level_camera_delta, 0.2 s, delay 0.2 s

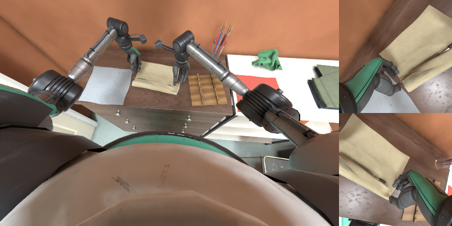R 31 504 392, -15 86 -49, 24 52 82, 26, tips 15 26 124, 21 68 125, 4 67 125, -13 68 122, -27 70 109. L -199 508 477, -15 85 -50, -24 -53 -82, 27, tips 15 -26 124, 23 -68 126, 6 -67 125, -10 -40 66, -22 -39 59. Base. Head 9 66. Camera 720, 0 92 38, 100 0 0

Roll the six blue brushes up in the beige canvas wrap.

R504477504500500500500t500500500i500500500m500501500r501500500l500500500 L490478507t500500500i500500500m500500500r500500500l501500499 E499500
